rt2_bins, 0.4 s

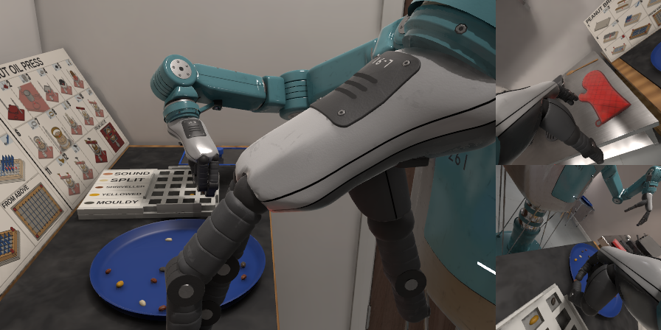R 440 -298 62, -1 5 -100, -20 98 5, 0, tips 18 37 106, 19 54 108, 7 44 64. L 446 244 237, 0 0 -100, -100 0 0, 96, tips 15 12 123, 21 -106 124, 4 -106 125. Base. Camera 517 422 391, -20 -92 -35, -98 21 0

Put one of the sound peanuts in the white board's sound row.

0 117 47 126 129 128 72 255 128 128 128 128 128 128 128 128 128 128 128 128 128 128 128 0 128 128 128 128 128 128 128 128 128 128 128 128
